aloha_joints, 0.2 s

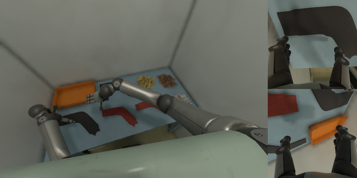R joints 44 1 -63 78 -51 -46 27, 528 206 972, 30 47 -83, -15 88 45, 126, tips 0 -75 145, 23 74 147, 0 74 147, -23 74 147. L joints 4 5 32 95 11 -100 47, 417 482 879, 0 0 -100, 0 -100 0, 126, tips 0 76 145, 23 -74 147, 0 -74 147, -23 -74 147. Torso joints 909. Base. Head -9 54. Camera 127 -9 1625, 57 -9 -81, -15 -99 0
[0.065, 0.081, 0.554, 1.651, 0.197, -1.752, 0.820, 1.00, 0.000, 0.076, 0.145, 0.023, -0.074, 0.147, 0.000, -0.074, 0.147, -0.023, -0.074, 0.147, 0.762, 0.017, -1.103, 1.362, -0.893, -0.810, 0.469, 1.00, 0.000, -0.075, 0.145, 0.023, 0.074, 0.147, 0.000, 0.074, 0.147, -0.023, 0.074, 0.147, 0.909, 0.000, 0.000, 0.000, -0.152, 0.948]

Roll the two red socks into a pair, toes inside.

[0.065, 0.082, 0.553, 1.654, 0.197, -1.755, 0.820, 1.00, 0.000, 0.076, 0.145, 0.023, -0.074, 0.147, 0.000, -0.074, 0.147, -0.023, -0.074, 0.147, 0.621, 0.050, -0.952, 1.445, -0.677, -0.955, 0.210, 1.00, 0.000, -0.075, 0.145, 0.023, 0.074, 0.147, 0.000, 0.074, 0.147, -0.023, 0.074, 0.147, 0.907, 0.000, 0.000, 0.000, -0.151, 0.948]
